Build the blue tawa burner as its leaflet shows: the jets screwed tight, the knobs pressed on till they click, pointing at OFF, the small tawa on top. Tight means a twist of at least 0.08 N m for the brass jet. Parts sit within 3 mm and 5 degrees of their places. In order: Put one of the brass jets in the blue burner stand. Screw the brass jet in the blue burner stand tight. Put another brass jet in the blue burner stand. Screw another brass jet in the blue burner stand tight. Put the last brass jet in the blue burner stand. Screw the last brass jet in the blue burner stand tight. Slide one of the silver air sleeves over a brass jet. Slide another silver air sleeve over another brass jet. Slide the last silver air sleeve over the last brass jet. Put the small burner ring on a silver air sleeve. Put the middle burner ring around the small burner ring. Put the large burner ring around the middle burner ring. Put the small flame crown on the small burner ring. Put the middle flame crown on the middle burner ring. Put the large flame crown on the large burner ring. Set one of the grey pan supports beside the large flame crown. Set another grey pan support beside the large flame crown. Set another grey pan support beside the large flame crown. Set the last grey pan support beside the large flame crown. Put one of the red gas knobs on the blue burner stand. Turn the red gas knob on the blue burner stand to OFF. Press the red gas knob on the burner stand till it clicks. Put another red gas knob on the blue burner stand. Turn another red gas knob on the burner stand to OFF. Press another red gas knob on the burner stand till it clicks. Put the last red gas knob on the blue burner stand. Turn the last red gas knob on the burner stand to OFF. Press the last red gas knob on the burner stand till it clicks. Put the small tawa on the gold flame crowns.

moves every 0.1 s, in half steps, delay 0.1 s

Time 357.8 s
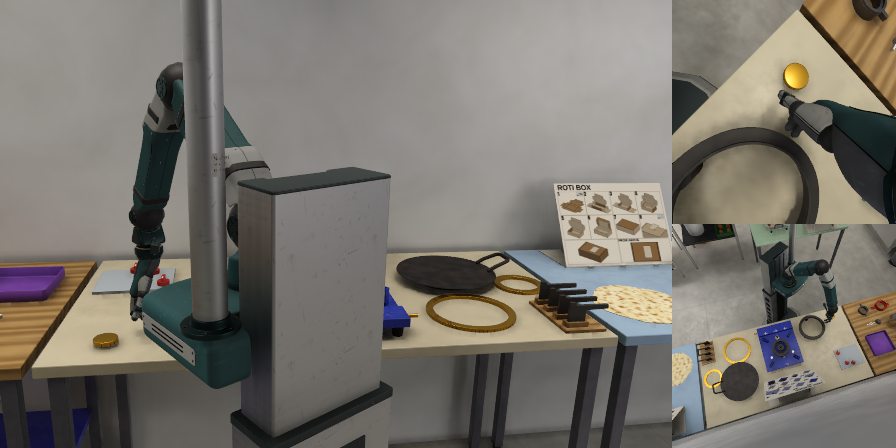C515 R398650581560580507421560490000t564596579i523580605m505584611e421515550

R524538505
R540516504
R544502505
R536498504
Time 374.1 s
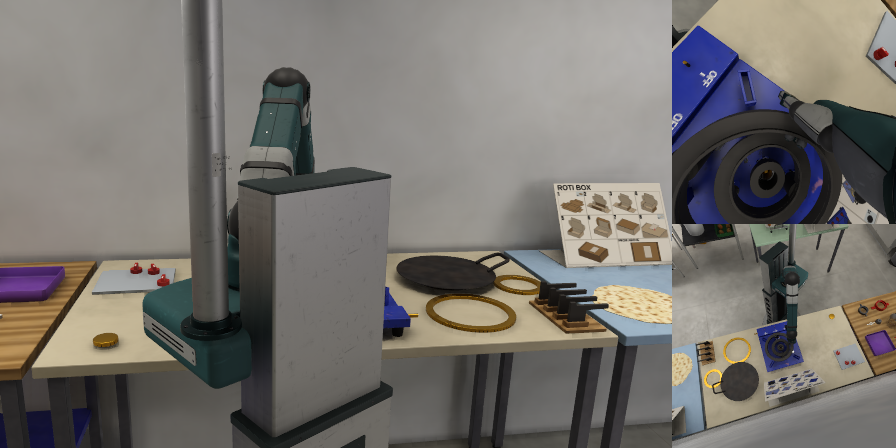C515 R486634628560580500420560500000t563596580i522557594m505553586e472515567

R492510501
R492510501500498502500
R494510503
R494508503
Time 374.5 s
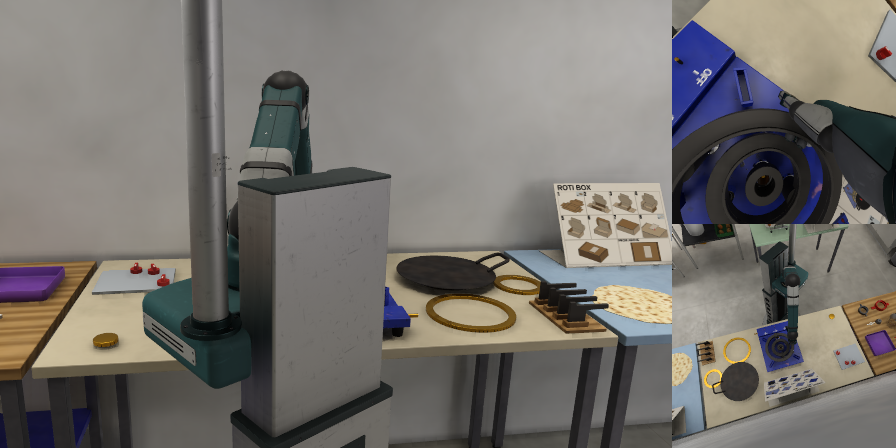C515 R484637629560580501420560499000t563596580i522556593m505553586e471517569

R494510501
R494510501502498502500
R496506502
R498500500500500502500
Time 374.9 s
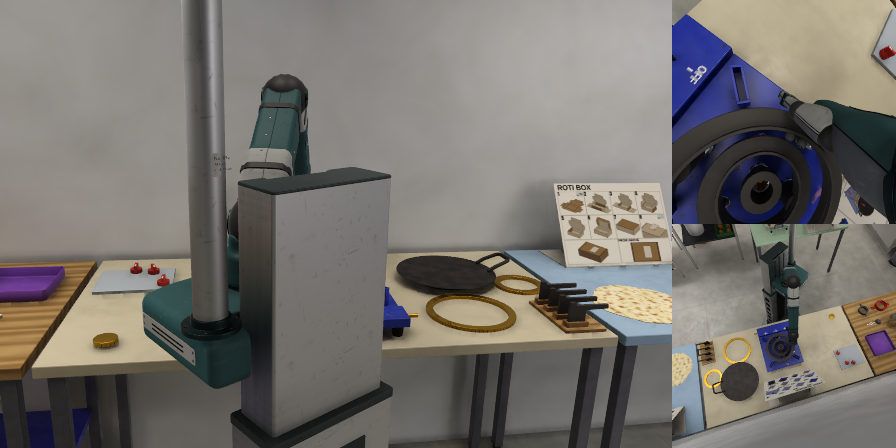C515 R483639630560580501420560498000t563596580i522556593m505553586e471518570

hold
hold
R498498504
R497498508
R495498508
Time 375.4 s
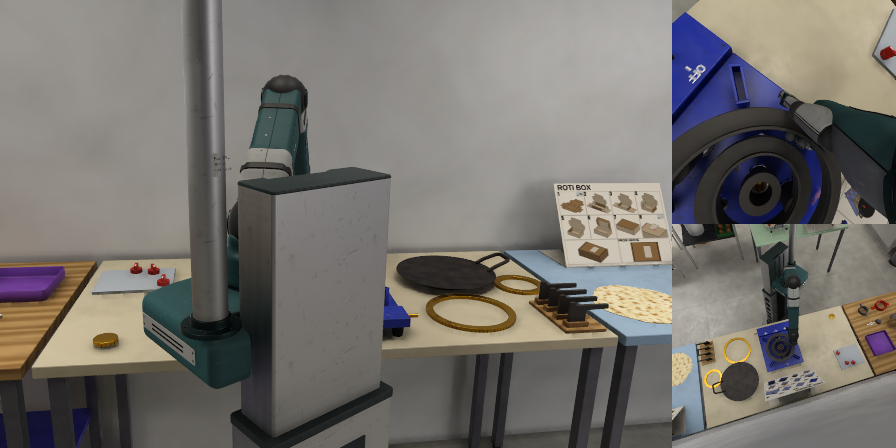C515 R483640630560580501420560498000t563596580i522556593m505553586e470519570

R495498506500498502500t501499500
R498496504
hold
Rt501500500
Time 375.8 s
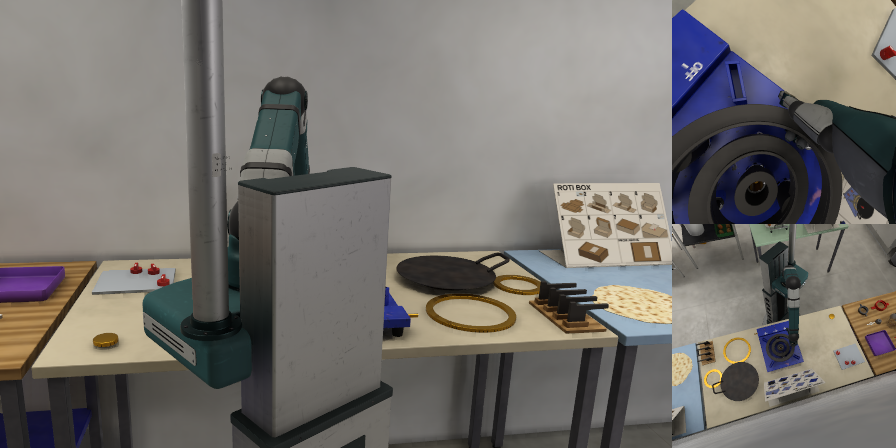C515 R483640631560580502420560497000t564596580i522556593m505553586e470519571

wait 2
R496502502
R494508499
R494512497
R494512497
